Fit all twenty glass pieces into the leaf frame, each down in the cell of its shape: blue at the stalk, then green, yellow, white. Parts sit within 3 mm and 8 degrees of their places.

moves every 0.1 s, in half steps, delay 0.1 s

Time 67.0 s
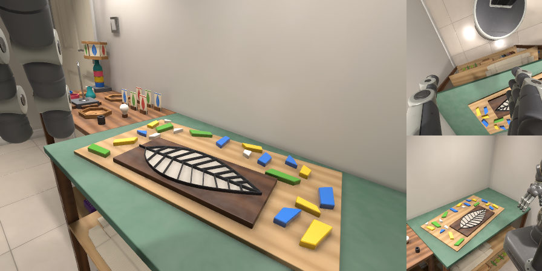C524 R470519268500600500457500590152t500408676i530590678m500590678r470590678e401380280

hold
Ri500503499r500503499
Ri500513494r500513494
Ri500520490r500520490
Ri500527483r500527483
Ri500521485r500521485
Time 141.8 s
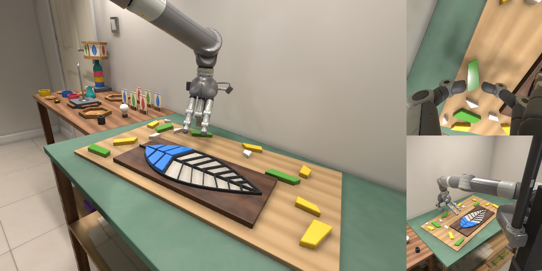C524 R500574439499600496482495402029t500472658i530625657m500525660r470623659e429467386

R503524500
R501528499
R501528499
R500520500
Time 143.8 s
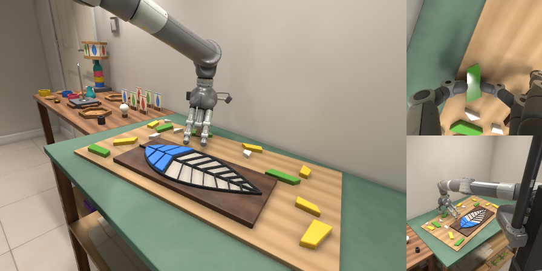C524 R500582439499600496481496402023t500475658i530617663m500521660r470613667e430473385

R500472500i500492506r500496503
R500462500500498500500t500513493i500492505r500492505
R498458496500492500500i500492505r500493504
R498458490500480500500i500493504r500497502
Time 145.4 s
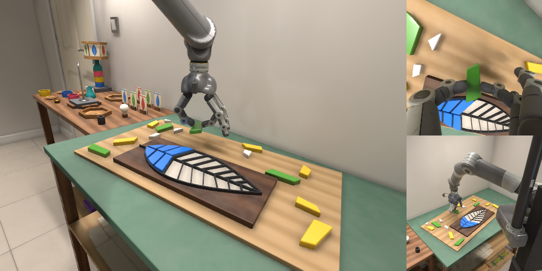C524 R496568416504600500600496495023t500475659i530595676m500521660r470596676e427434381

R495498462499418499500
R493500461499420501500
R493500461499420501500
R495498462500418500500
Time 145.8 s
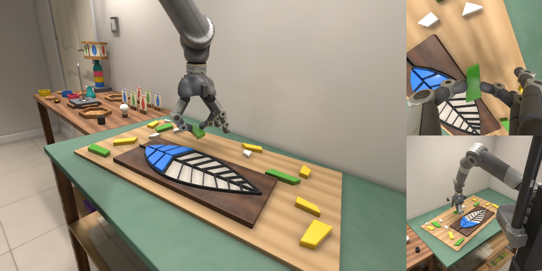C524 R495568409504600502587495549023t500475659i530595676m500521660r470595676e434426376

R495498462500418500500
R493500461499418501500e546472463
R493502461499420501500e543476463
R495502462500420500500e546480461
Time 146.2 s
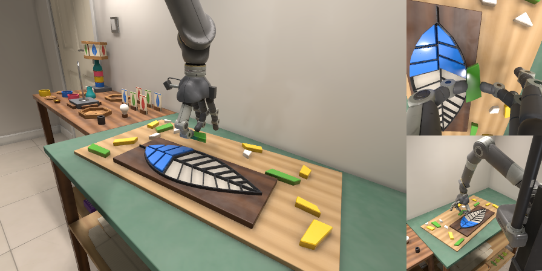C524 R493568399502600504534495594023t500475659i530595676m500521660r470595676e447417365

R495508462500418500500
R495512462499420501500
R495516465499428501500
R494516472500438500500
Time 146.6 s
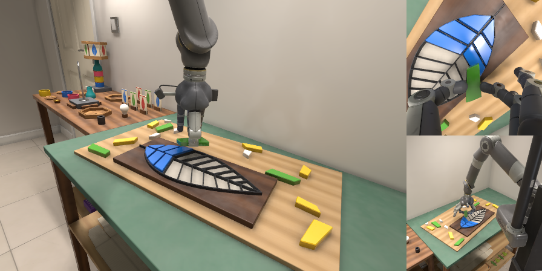C524 R492570392499600504480496598023t500475659i530595676m500521660r470595676e455415358

R497514480500456500500
R498510487499476501500
R500506494500490500500
R500502497500498500500
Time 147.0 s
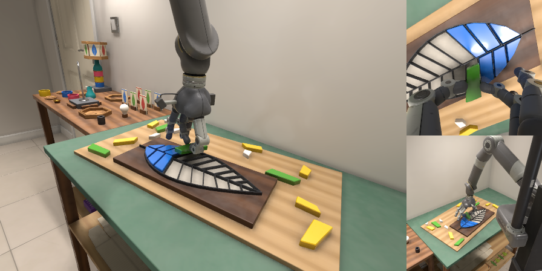C524 R492573388498600504452496588023t500475659i530595676m500521660r470595676e461416354

hold
hold
Ri500506497m500480490r500508496
Ri500512494r500512494
R500498500r500511494
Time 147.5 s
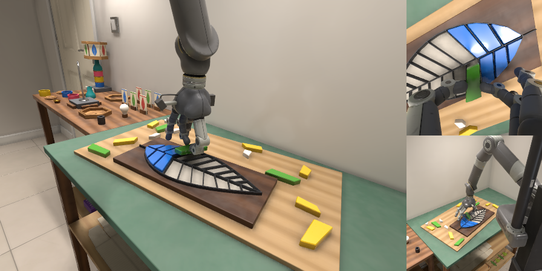C524 R492573388498600504452496588023t500475659i530596675m500521660r470597675e461416354

Ri500511493r500511493
Ri500511493r500511493
Ri500511493r500511493
Ri500510493r500510492
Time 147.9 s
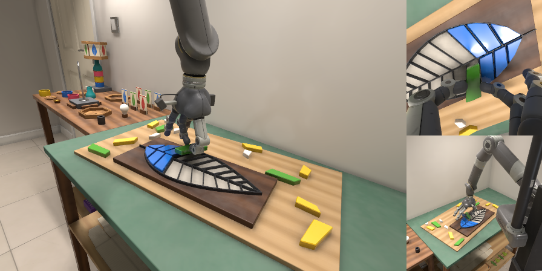C524 R492573388498600504452496588023t500475659i530610667m500521661r470612667e461416354

Ri500509493r500509492
hold
hold
R500504500500498500500
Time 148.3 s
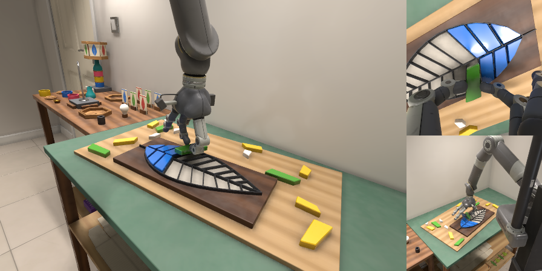C524 R492573388498600504452496588023t500475659i530622659m500521661r470624657e461416354

R499510499
R499514499500498500500
R499514499
R499514499500498500500
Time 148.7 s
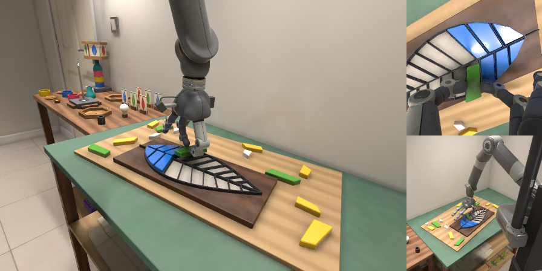C524 R491575388498600504451496587023t500475659i530623658m500521661r470625656e462418354

R499512499
R500508500
R500504500
R500502500
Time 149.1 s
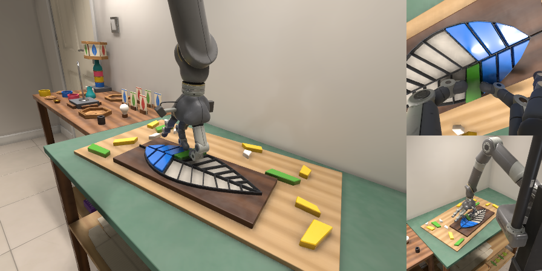C524 R491578388498600504450496587023t500475659i530623658m500521661r470625656e463419355

hold
hold
R500502500t500507497i500502499m500489496
Rt500499500i500501500m500499500
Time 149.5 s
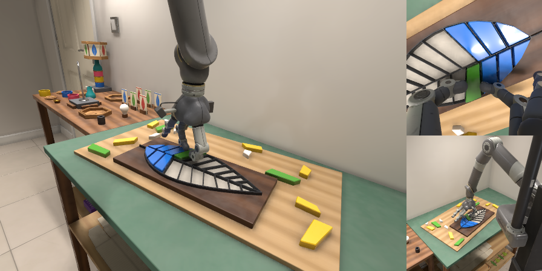C524 R491578388498600504450496587023t500475659i530623658m500521661r470625656e463419355

Rt500498500i500499501m500501500
Rt500497500i500498501m500503500
Rt500497500m500504500
R500500500t500498500i500501499
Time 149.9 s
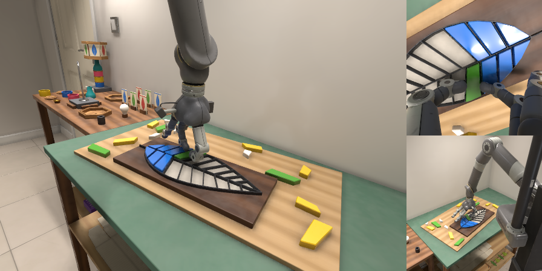C524 R491578388498600504450496587027t500472659i530619662m500522660r470625656e463420355

Ri500500499m500503501
Rm500503501
R500496500i500501499
R500488500
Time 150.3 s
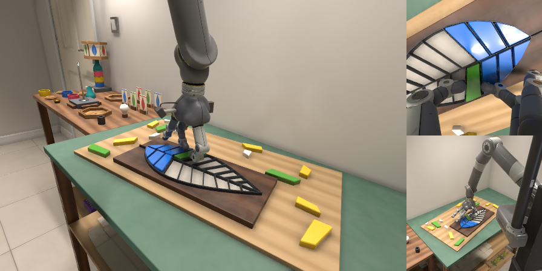C524 R491578388498600504450496587031t500471659i530614666m500525661r470625656e463419355

R492478500500502500500t500501500i500505496
R479470502500508500500m500500499
R456466503500518500500m500499499
R429466508500530500500t500501499i500505496
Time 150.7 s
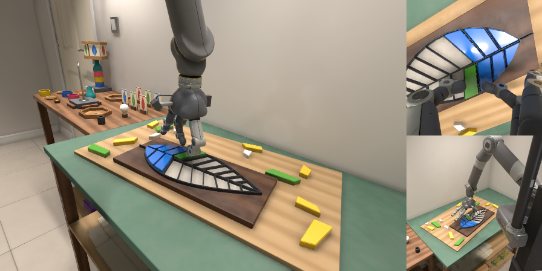C524 R488573388498600504454495589031t500472659i530616664m500526660r470625656e460416354

R405474510500540500500i500505496e422462528
R387488509500546500500i500505496
R377500510500550500500i500505495
R376504512500552500500i500504496
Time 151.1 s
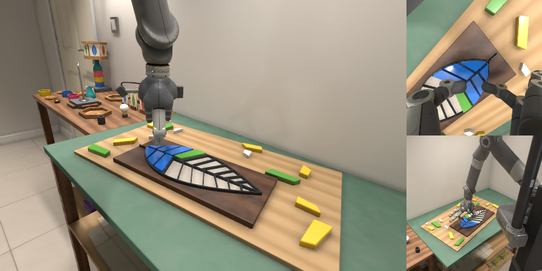C524 R466568390499600505485495599029t500473658i530621660m500525660r470625656e445407359

R377506510499550501500i500504496
R377508510499550501500i500503497
R384512512500548500500
R396516508500542500500
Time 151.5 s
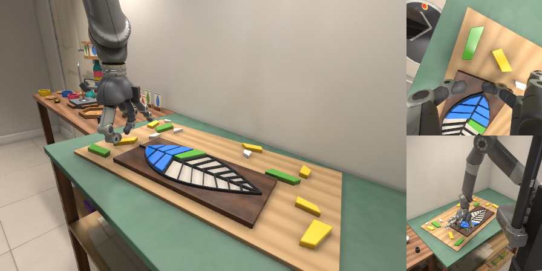C524 R435570393502600504529495596029t500473658i530619662m500525660r470625656e419406368

R420516506500532500500i500503497
R448512503500522500500i500503497
R473508502i500503497
R490502502500504503500i500507494
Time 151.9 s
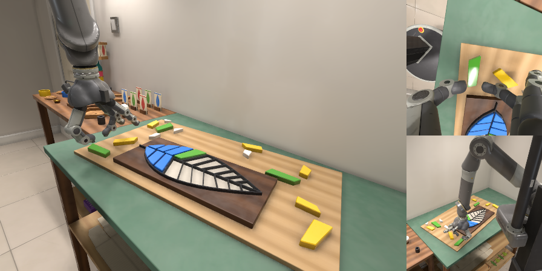C524 R423573394503600504546495589029t500473658i530617663m500525660r470625656e407408370

hold
Ri500508493
R501500499500498500500i500503497
hold
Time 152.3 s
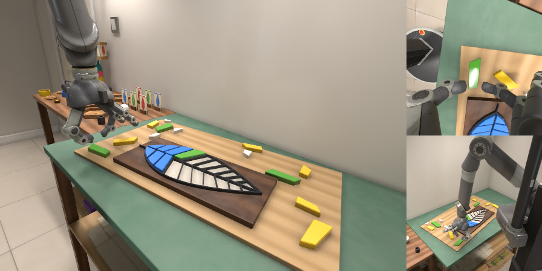C524 R422573394502600504547496588029t500473658i530625657m500525660r470625656e408408370

hold
R500500500
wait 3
R500506500
R499514501
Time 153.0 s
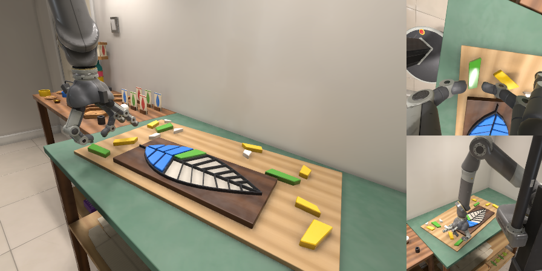C524 R422573394502600504546496589029t500473658i530625657m500525660r470625656e408408370

R499520501500502500500
R499524501
R499526501
R500526500
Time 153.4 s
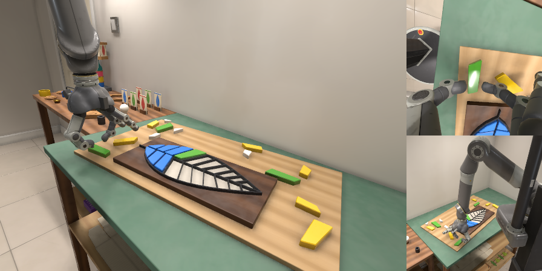C524 R422578394502600504547496588029t500473658i530625657m500525660r470625656e410412373

R503520500
R500514500
hold
hold
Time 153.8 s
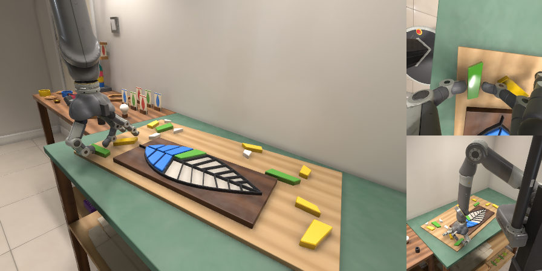C524 R422582394502600504547496588029t500473658i530625657m500525660r470625656e413416375

hold
hold
Rt500508500m500492500
R500500500t500501500m500498499r500500501
Rt500505498i500495504m500492497r500497503
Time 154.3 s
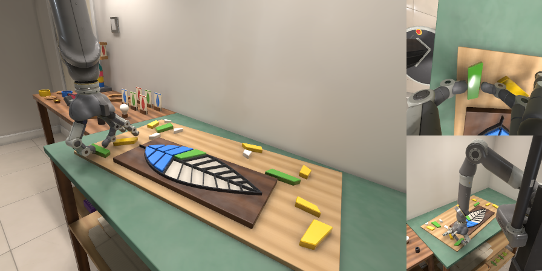C524 R422582394502600504547496588021t500476658i530625657m500521660r470625656e413416375

Rt500498500i500500501m500495500r500500501
Ri500501499m500496501
Rt500502499i500501500m500497499r500499501
R500498497t500502499i500496503r500497503
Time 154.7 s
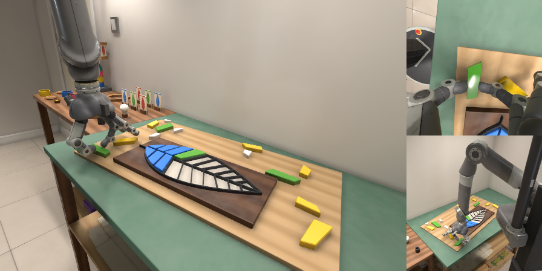C524 R422582395502600504547495588020t500475658i530624657m500518660r470624658e413416375

R500490497t500504499i500494505m500496498r500497502
R500478500t500504499i500494505r500498502
R500466500t500504499i500495504m500496499r500497502
R504462498500498500500t500502501i500506495m500500502r500504496
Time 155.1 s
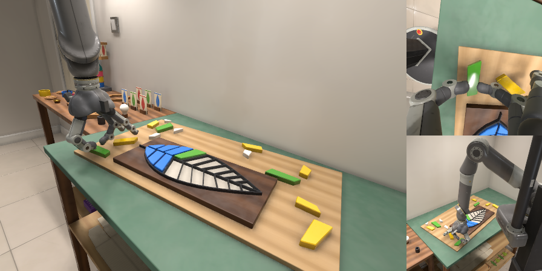C524 R422579394502600504547495588013t500479657i530618662m500515658r470621660e412414374

R507476498t500504501
Rt500503499i500504496m500496499r500502498
Rt500500501i500502499m500500501r500502498
R500500500t500502499m500498499r500501500
